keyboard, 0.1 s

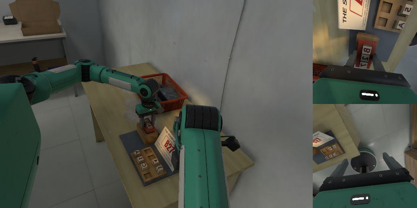R 102 484 319, 0 100 0, 24 0 -97, 110. L -10 686 766, -1 100 -1, -89 -1 -45, 47. Camera 780, 3 59 81, 100 -5 0

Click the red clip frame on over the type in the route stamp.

L> d1 f2 x10
